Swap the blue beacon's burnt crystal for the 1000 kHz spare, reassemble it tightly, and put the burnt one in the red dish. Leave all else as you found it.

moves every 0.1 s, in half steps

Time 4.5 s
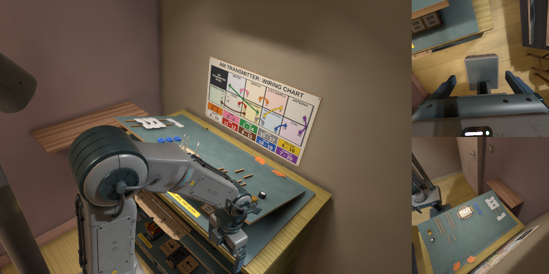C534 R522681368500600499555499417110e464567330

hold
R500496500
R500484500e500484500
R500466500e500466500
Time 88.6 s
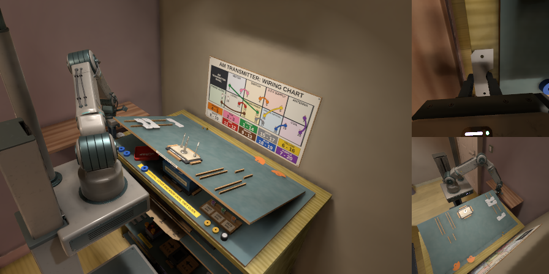C534 R385720567500600499570500428029e386595508

R500506500
R500508500
R500506500
R502506500
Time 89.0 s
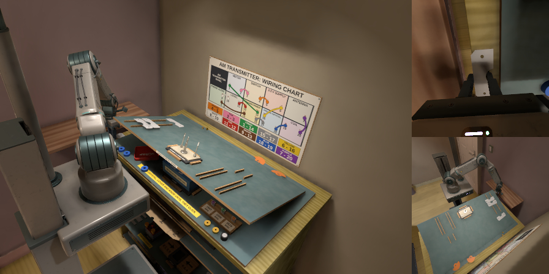C534 R385722567500600499570500428029e386596509

R502508500
R500500500
hold
hold
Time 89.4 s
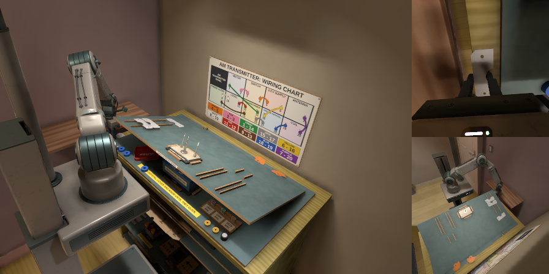C534 R385722567500600499570500428029e386596509

R501500498
hold
hold
R502500500500500500510
R502500500500500500508
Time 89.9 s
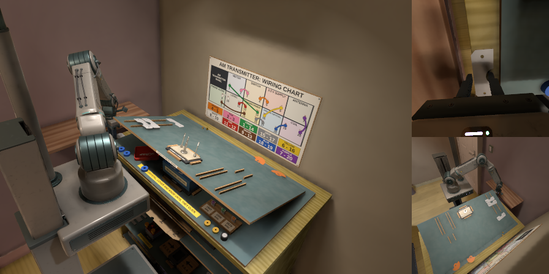C534 R385722567500600499570500428039e386596509

hold
hold
hold
hold
R500470500
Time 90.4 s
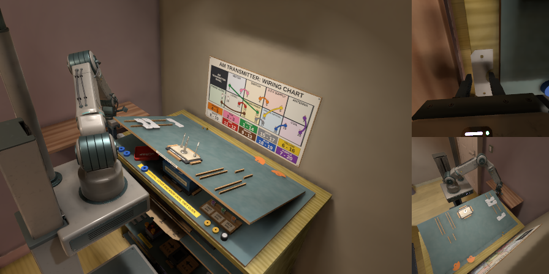C534 R385721567500600499570499428037e386596509

R500438500
R500404500
R501384498
R500360498
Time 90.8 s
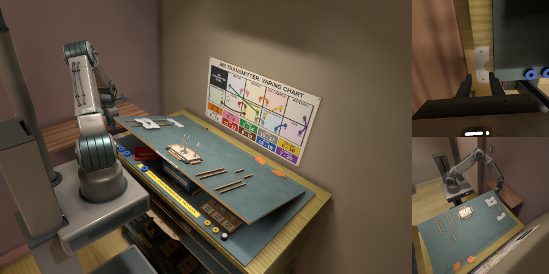C534 R385701567500600499569500428037e388585502

R499348496
R501348498
R502360500
R500392498
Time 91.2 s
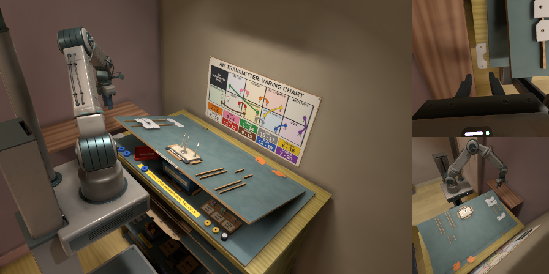C534 R385671567500600500569500428037e391570491

R504426499500502498500
R518468498498514499500
R538498495495528497500e496502501
R570516490490552494500
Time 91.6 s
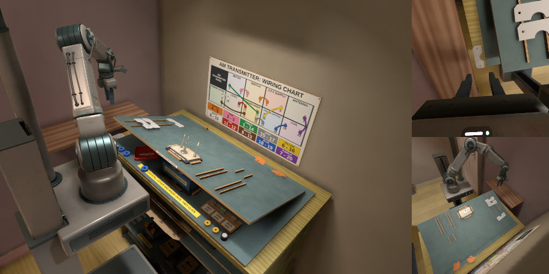C534 R390665566501600497559497419037e392567487

R597522485486574493500
R623528481482592492500
R637534478478604495500
R637536478477608499500
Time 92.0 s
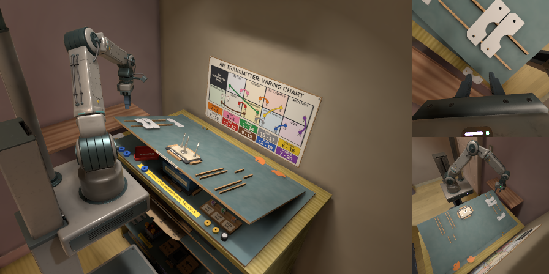C534 R415671561499599483495483402037e396571494

R635536478478608503500
R623536481481598505500
R607536485483586508500
R578534490487564507500
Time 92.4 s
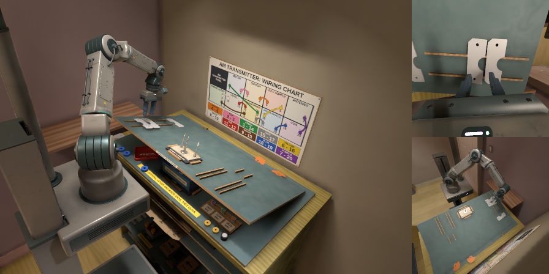C534 R437678558483596476441471424037e409579504

R554530493493544506500e533528525
R523526494499522502500e511518514
R504522493
R497514495
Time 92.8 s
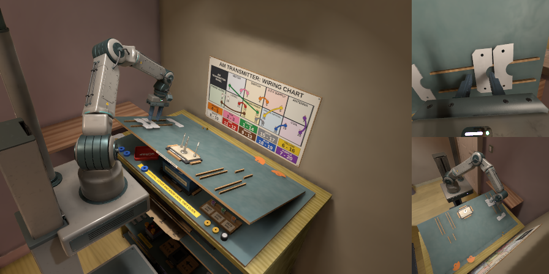C534 R444684556476595478428468439037e413583507

R498504499
hold
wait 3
R500500500
R498500500
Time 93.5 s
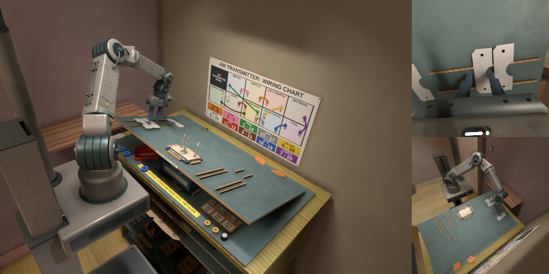C534 R443684556476595478428468438037e413583507

hold
hold
hold
R500508498
R497518497
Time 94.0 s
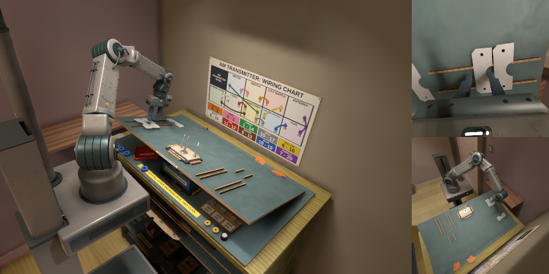C534 R443684556476595478428468438037e413583507

R497518497
R498512499
R500506498
hold
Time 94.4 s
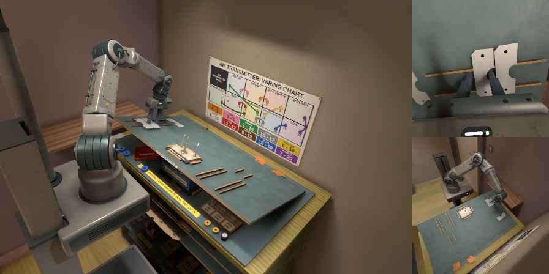C534 R443687556477595478428468438037e413584508

hold
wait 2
R498502500
R498504499
hold
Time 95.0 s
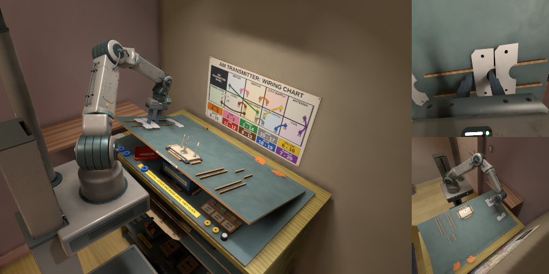C534 R442688556476595478428468438037e413585508

R500502498
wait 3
R500500500498498500487
hold
R500500500500500500500
